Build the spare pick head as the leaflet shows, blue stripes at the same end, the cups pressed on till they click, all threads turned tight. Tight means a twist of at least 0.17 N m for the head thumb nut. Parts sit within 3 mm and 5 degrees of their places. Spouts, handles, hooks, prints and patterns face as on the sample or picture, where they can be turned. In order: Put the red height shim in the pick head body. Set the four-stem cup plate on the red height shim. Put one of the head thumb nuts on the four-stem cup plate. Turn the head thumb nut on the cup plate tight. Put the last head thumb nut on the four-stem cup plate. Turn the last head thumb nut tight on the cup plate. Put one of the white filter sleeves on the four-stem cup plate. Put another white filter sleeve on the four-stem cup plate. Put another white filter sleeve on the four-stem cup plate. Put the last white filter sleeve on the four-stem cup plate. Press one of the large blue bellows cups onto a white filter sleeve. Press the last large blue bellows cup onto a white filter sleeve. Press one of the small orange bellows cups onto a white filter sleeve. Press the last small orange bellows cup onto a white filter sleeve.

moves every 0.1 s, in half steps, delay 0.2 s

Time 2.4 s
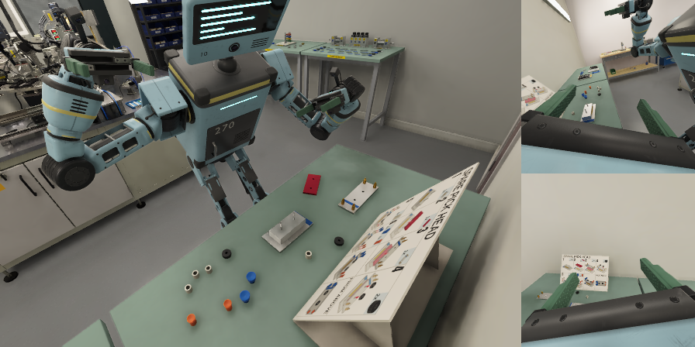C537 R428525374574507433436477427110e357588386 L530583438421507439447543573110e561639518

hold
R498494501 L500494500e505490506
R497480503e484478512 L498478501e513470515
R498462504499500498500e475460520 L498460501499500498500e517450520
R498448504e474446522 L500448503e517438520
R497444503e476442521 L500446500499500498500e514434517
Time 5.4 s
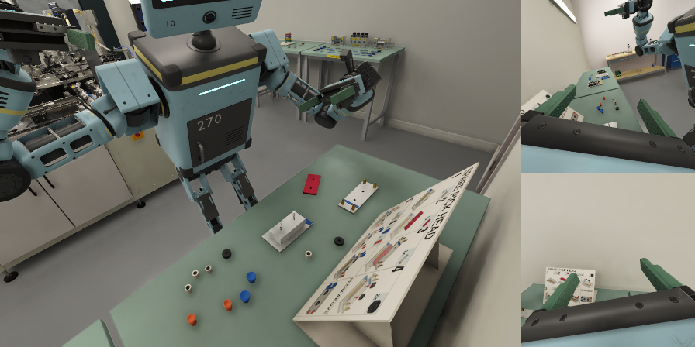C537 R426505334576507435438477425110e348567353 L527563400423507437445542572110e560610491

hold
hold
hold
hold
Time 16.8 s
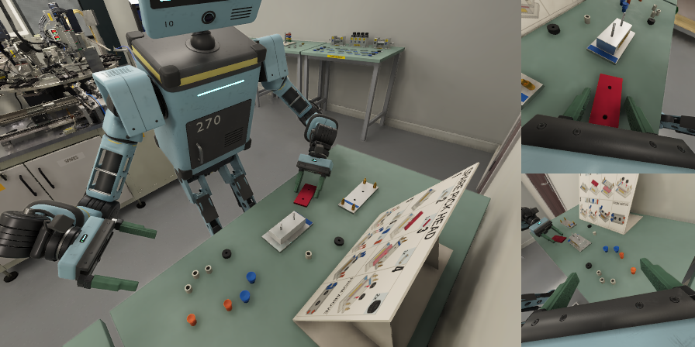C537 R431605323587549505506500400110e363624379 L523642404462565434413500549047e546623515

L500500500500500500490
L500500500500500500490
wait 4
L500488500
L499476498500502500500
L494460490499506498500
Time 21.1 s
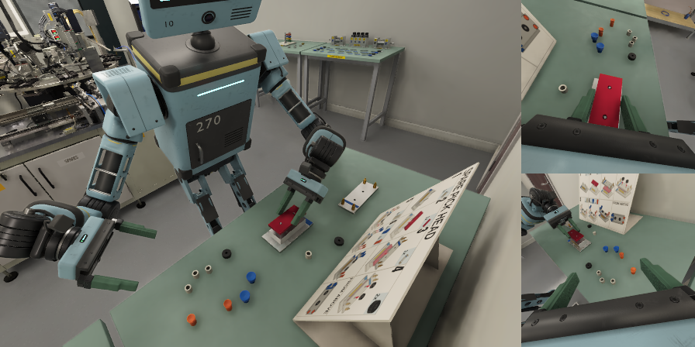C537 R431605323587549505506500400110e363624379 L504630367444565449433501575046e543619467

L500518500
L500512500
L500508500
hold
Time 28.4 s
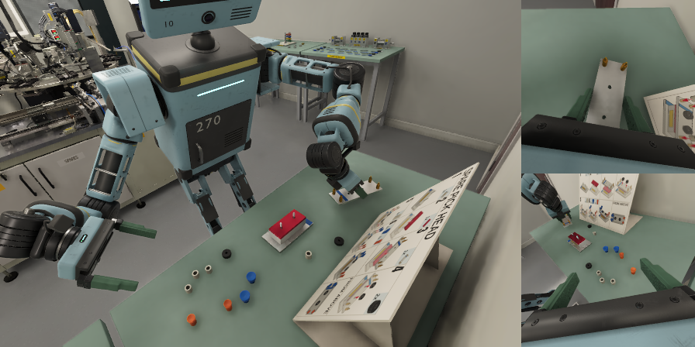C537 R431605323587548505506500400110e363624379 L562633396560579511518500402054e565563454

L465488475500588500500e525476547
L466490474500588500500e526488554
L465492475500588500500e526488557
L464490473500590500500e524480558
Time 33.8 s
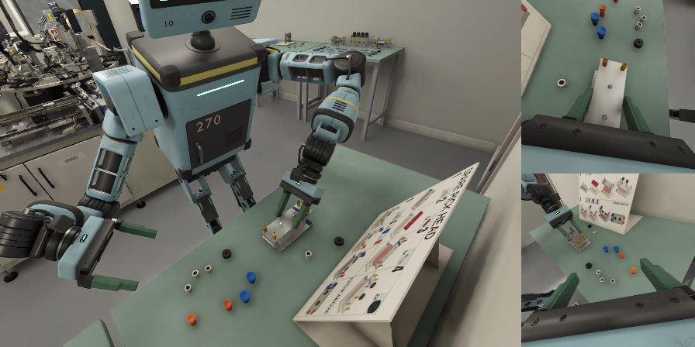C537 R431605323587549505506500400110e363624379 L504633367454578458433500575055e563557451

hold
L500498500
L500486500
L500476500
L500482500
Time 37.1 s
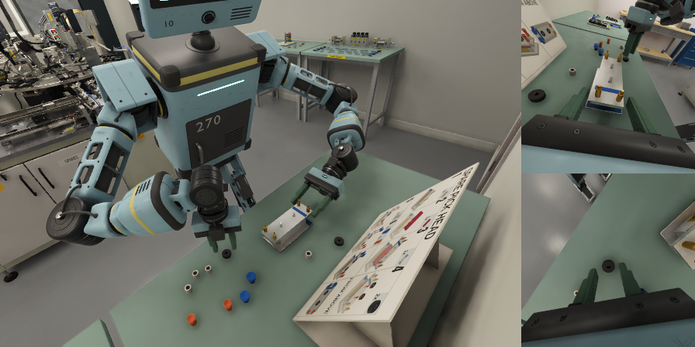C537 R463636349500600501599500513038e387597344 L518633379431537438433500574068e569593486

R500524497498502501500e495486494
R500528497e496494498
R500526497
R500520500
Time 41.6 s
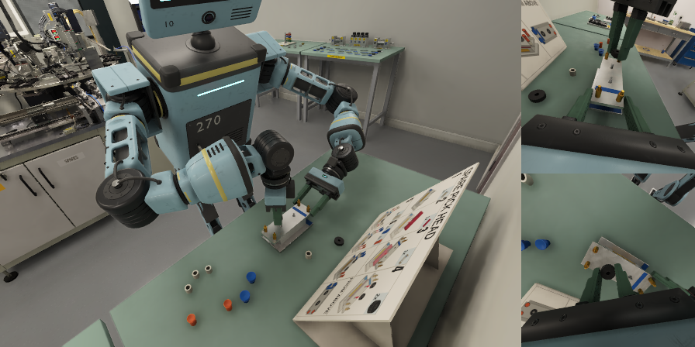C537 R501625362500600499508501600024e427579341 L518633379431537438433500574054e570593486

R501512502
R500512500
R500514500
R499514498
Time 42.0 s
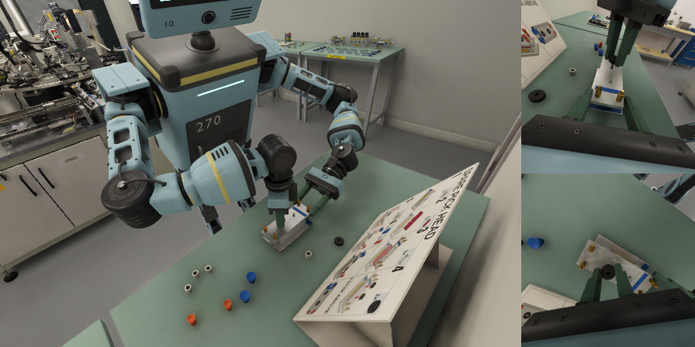C537 R501628363500600500507500600024e427581342 L518633379431537438433500574054e570593486

R498514501
R500510500
hold
hold
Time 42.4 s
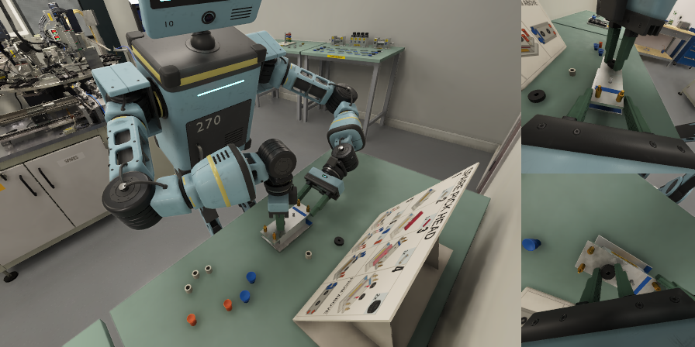C537 R501630363500600500508500600024e427582342 L518633379431537438433500574054e570593486

R500504500500548500500
R500504500500596500500
R500504500502612499500
R500504500500614497500
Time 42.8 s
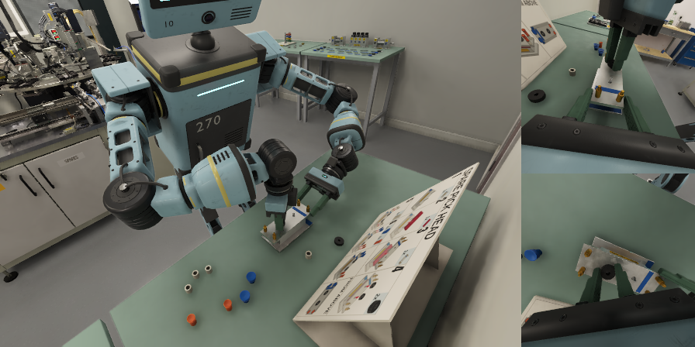C537 R501630363500600499541500591024e427583342 L517633379431537438433500574054e570593486

R501504502500616500500
R501504502502616499500
R501504502500616497500e499530511
R500504500502616499500
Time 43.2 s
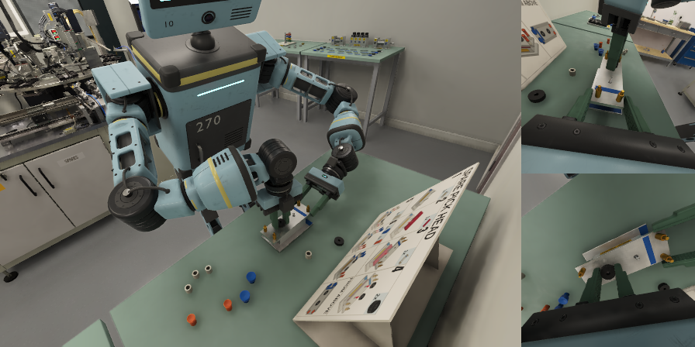C537 R501630363500600499596500528024e427587344 L518633379431537438433500574054e570593486

R501504502500616497500
R501504502500616497500
R501504502500616497500 L500500500
R501504502500616497500
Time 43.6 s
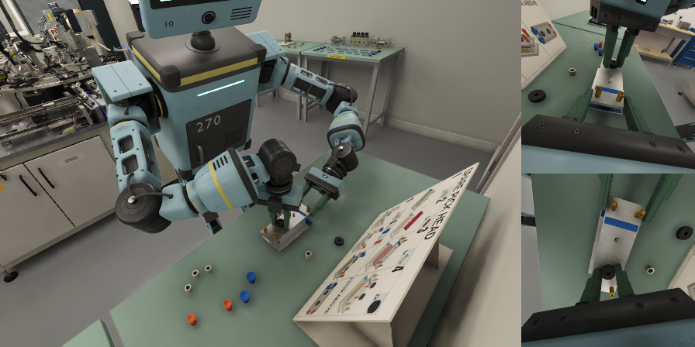C537 R501630363500600500584500445024e428592346 L518633379431537438433500574054e570593486

R502504499500616497500e500534518
R502504499500616497500
R503504500500616497500
R503504500499616498500
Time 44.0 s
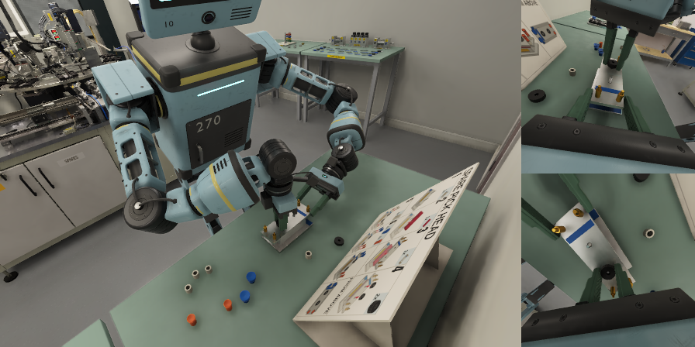C537 R501630363500600500513500401024e428598350 L518633379431538438433500574054e570593486

R502504499499616498500
R500504500499616498500
R500504500499616498500e502522517
R500504500499616498500e499510508
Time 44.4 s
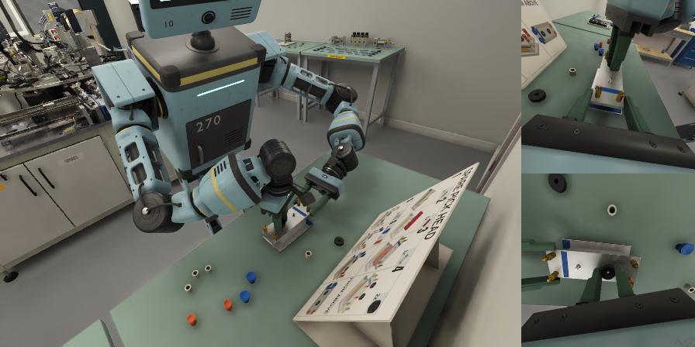C537 R501630363500600500433500426024e430604354 L518633379431537438433500574054e570593486

R500502500499616498500e498504501
R500502500499616498500e499502498
R500502500499614498500e499500498
R500500500499614498500e499498498
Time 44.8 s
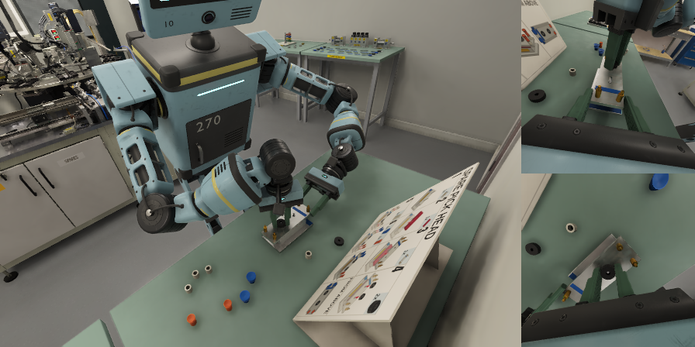C537 R501630363500600500400500503024e430605355 L518633379431537438433500574054e570594486

R500500500500616497500e499498498
R500500500500608497500e499498498
R500498500499566498500
R500498500500524500500
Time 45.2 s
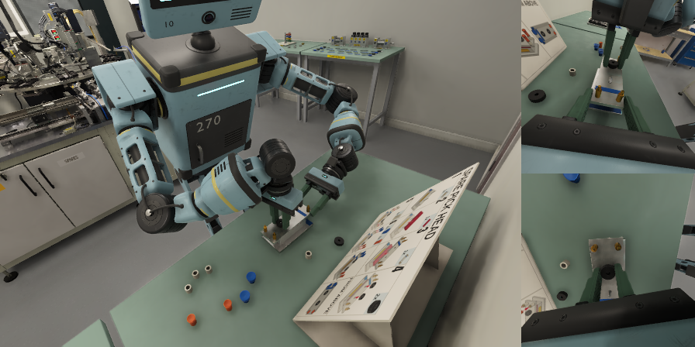C537 R501630363500600500436500577024e430604355 L518633379431537438433500574054e570593486

hold
R502498499499500498500
R502498499499490498510e496490490
R501498502499450498508e487450461
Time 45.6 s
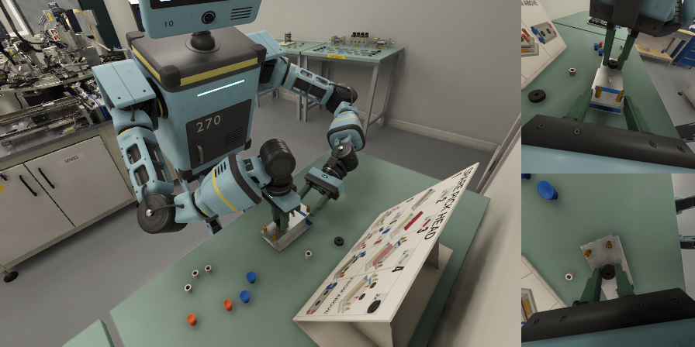C537 R501630363500600500444500583024e430605355 L518633379431537438433500574054e570593486

R501500502500408500500e483408438
R499500498500390500500e486414451
R497500500500386500500
R498500501500386500500
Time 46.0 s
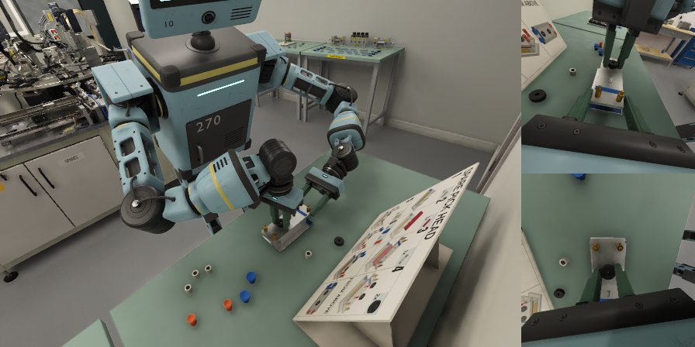C537 R501630363500600500408500540032e427590345 L518633379431537438433500574054e570593486

R500502500500386500500
R502500499499386498500
R500498500500386500500
R498498501498386501500
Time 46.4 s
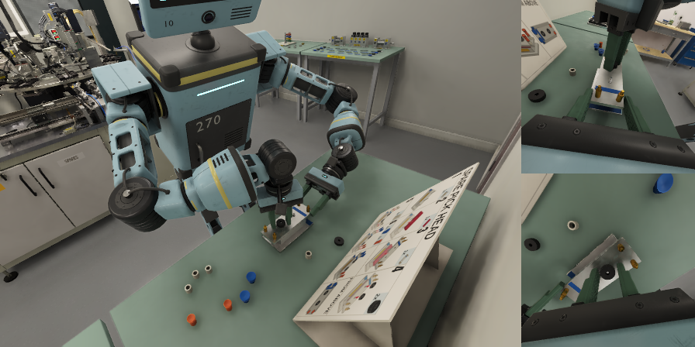C537 R501630363501600500410501456032e427585343 L518633379431537438433500574054e569593486

R500500500500386500500
R499500498500384500500
R499500498500384500500
R500500500500386500500
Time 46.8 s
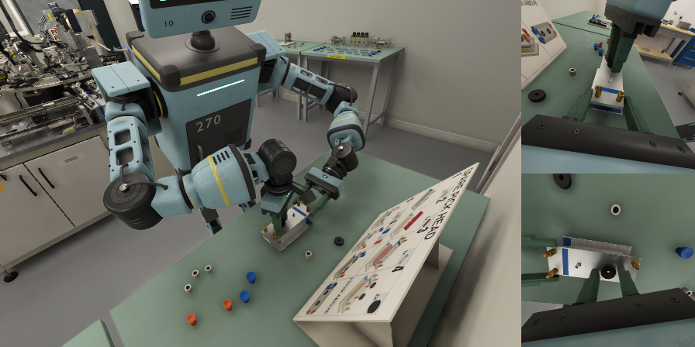C537 R501630363500600500476500403032e427581342 L518633379431537438433500574054e569593486

R500500500500386500500
R500500500500384500500
R500500500500384500500
R500500500500386500500
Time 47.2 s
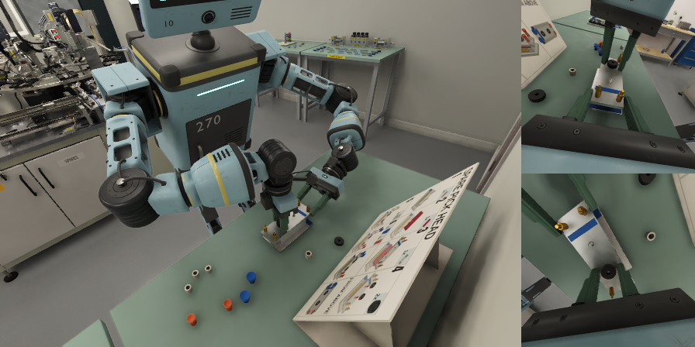C537 R501630363500600500567500426032e427578341 L518633379431537438433500574054e569593486

R500500500500386500500
R500500500499386498500
R500500500499386498500
R500500500498386501500
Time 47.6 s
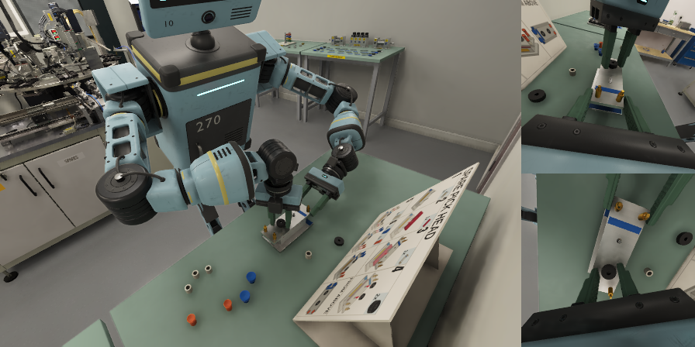C537 R501630363501600500600499492032e427575340 L518633379431537438433500574054e569593486

R500498500498384501500
R500500500500386500500
R500500500500386500500
R500500500498384501500
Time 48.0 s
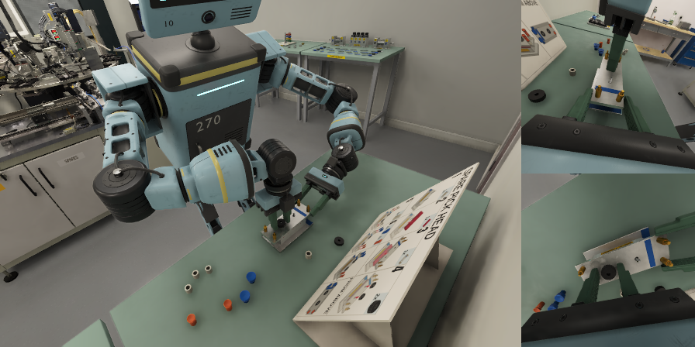C537 R501630363501600500563500578032e427573340 L518633379431537438433500574054e569593486

R500500500498392501500
R500500500500434500500
R500500500500476500500
hold
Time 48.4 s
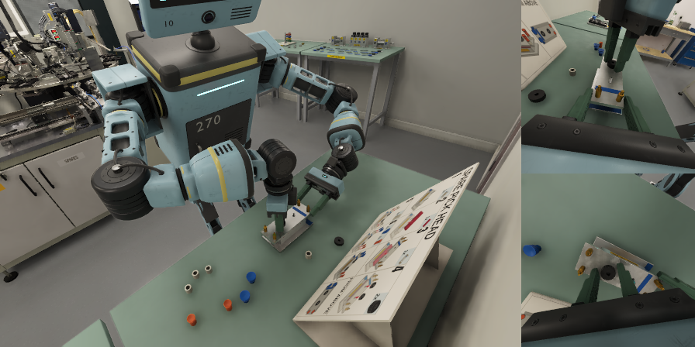C537 R501630363501600499506501600032e427571340 L518633379431537438433500574054e569593486

hold
R500500500500550500468
R500500500500596500500
R500500500502612499500e500504500
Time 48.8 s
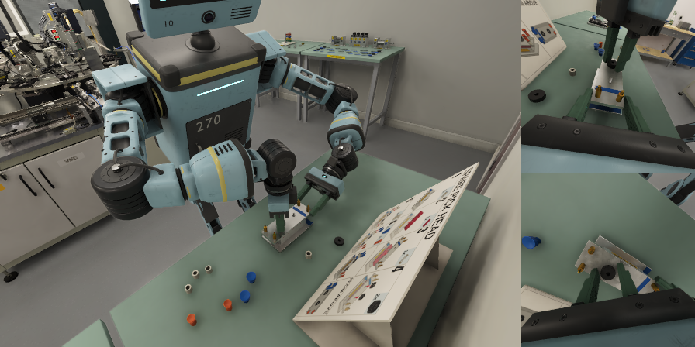C537 R501630363501600499519501598030e427571340 L518633379431537438433500574054e569593486

R500500500502614499500
R500500500502616499500
R500500500502614499500
R500500500502614499500
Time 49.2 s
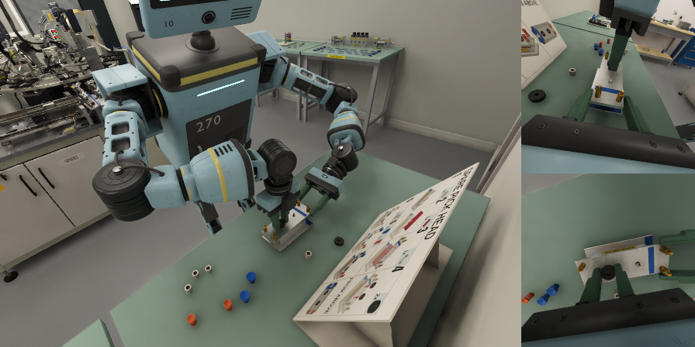C537 R501630363500600499587500550024e427573340 L518633379431537438433500574054e570593486

R500502500502616499500
R500502500500614497500
R500502500500614497500
R500502500500614497500
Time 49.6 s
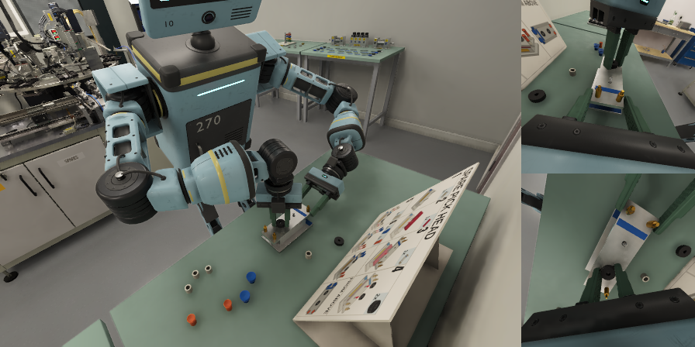C537 R501630363500600499594500467024e427576341 L518633379431537438433500574054e570593486

R500502500500614497500
R500502500500614497500
R500502500500616497500
R500502500500614497500
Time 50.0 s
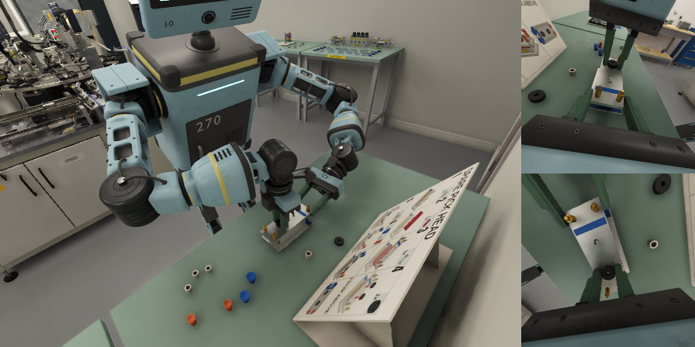C537 R501630363500600500526500403024e427579341 L517633379431537438433500575054e570593486

R498502501499614498500e497510503
R498502501499614498500
R500502500499614498500
R500502500500614500500
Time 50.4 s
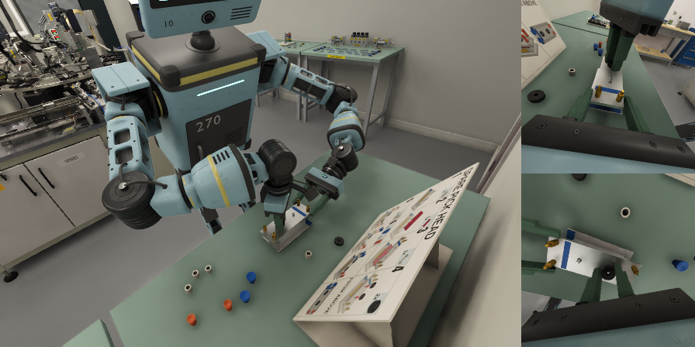C537 R501630363501600500452500412024e427582342 L517633379431537438434500575054e569593486

R501502502500614500500
R501502502500614500500
R501502502500614500500
R501500502500614500500
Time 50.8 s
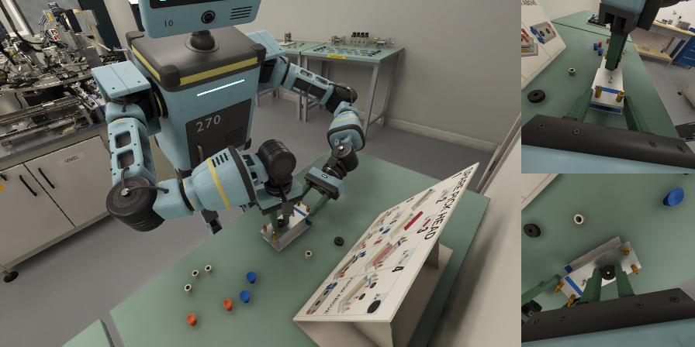C537 R501630363500600500402500479024e427586344 L517633379431537438433500575054e569593486

R501500502500614500500
R501500502500614500500
R501500502502606499500
R503500500502566499500
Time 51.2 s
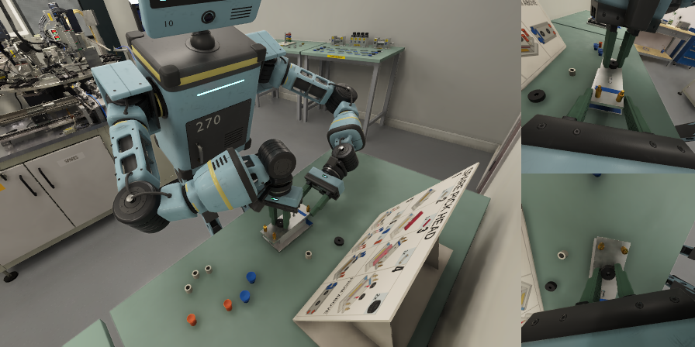C537 R501630363500600499421500561024e427591346 L518633379431537438433500575054e569593486

R503500500500524500500
hold
hold
R501500502500450500510
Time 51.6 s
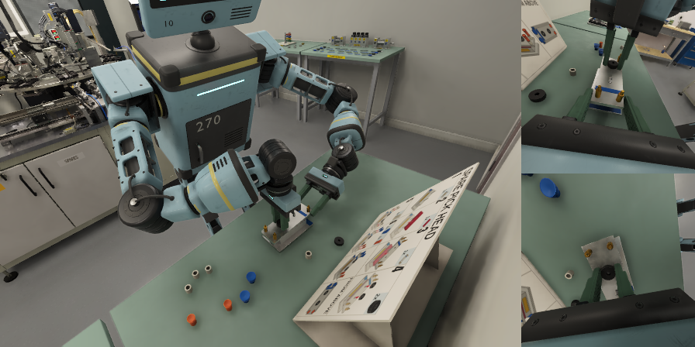C537 R501630363500600499442500582024e427593347 L518633379431538438433500574054e569593486

R500500500500402500508
R498500501500384500500
R500498500500384500500
R500500500500382500500
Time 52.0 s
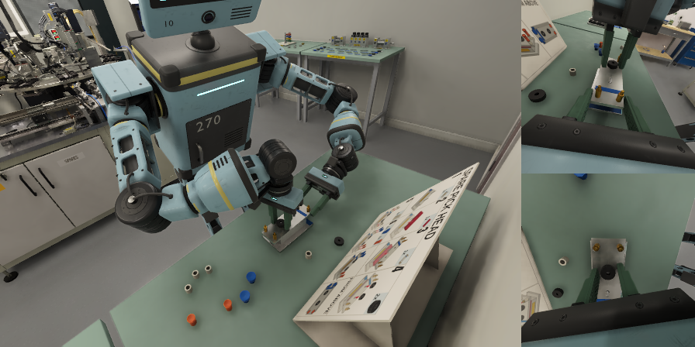C537 R501630363500600500407500537032e427590345 L518633379431537438433500574054e569593486

R499500498500384500500
R499500498498384501500
R500500500500384500500
R500500500500384500500
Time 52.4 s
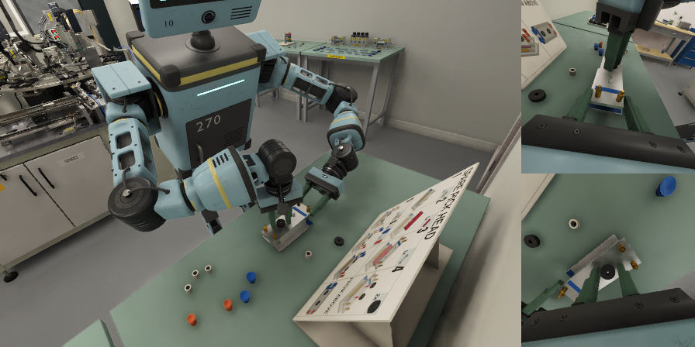C537 R501630363500600499413500451032e427585343 L518633379431538438433500574054e569593486

R500500500500384500500
R500500500500384500500
R500500500500384500500
R500500500500384500500
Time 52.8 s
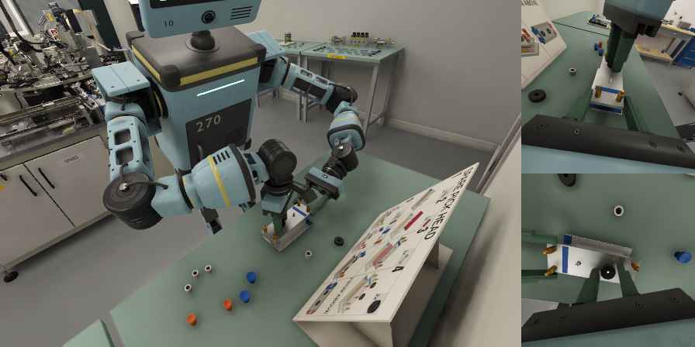C537 R501630363500600500493500400032e427581342 L518633379431537438433500574054e569593486

R500500500500384500500
R500500500500384500500
R499500498500384500500
R498500501500382500500
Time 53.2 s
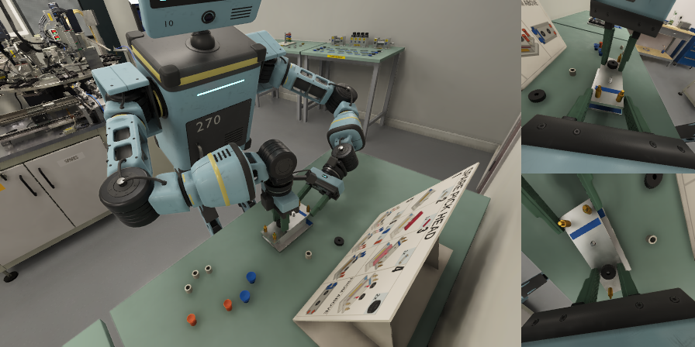C537 R501630363500600500564500423032e427578341 L518633379431537438433500574054e569593486

R498500501500384500500
R500500500500384500500
R500500500500384500500
R500500500500382500500
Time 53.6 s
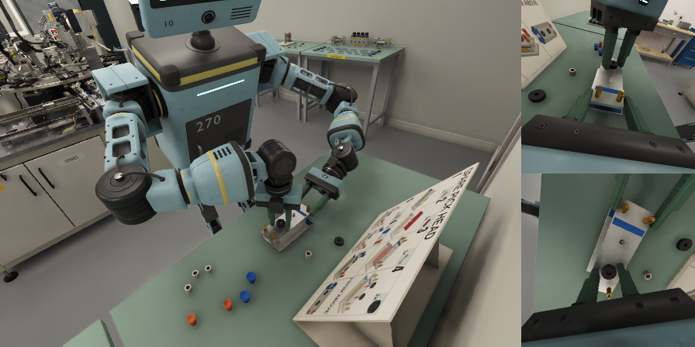C537 R501630363500600500599500511032e427575340 L518633379431537438433500574054e569593486

R500500500500382500500
R500500500500384500500
R500500500499384498500
R500500500497384500500
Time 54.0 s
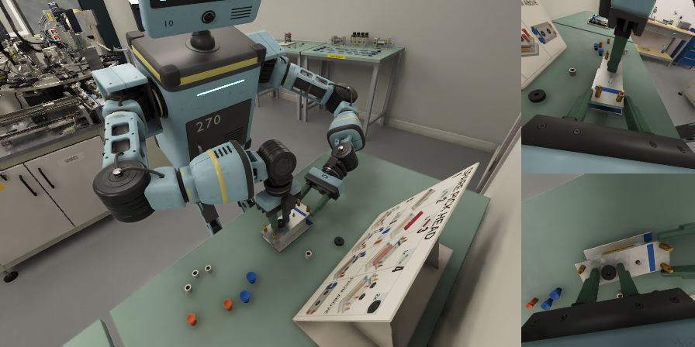C537 R501630363500600500563500577032e427573340 L518633379431537438433500574054e569593486

R500500500498392501500
R500500500500432500500
R500500500500476500500
hold
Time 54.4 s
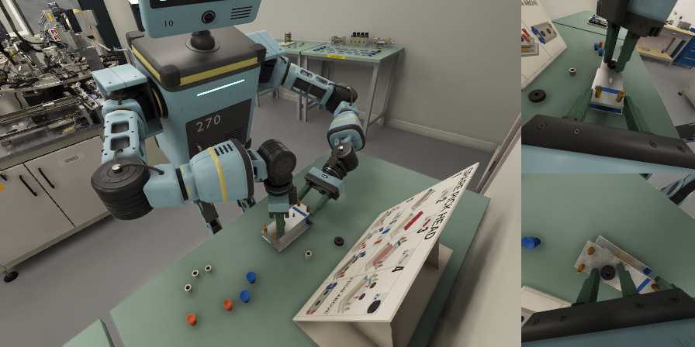C537 R501630363501600499496501600032e427571340 L518633379431537438433500574054e569593486

hold
R500500500500550500468
R500500500500598500500e500502500
R500500500502614499500
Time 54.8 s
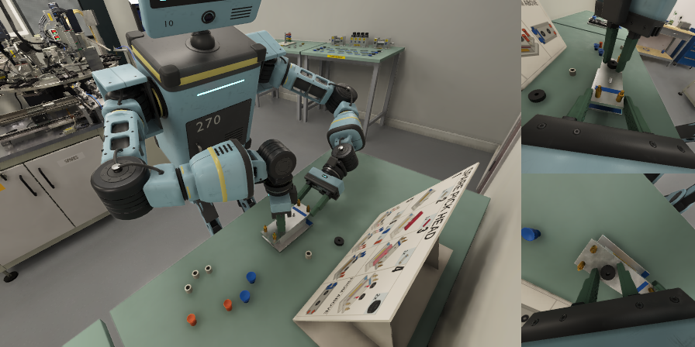C537 R501630363501600499509501600025e427571340 L518633379431537438433500574054e569593486

R500500500502616499500
R500500500502618499500
R500500500502616499500
R500500500502616499500
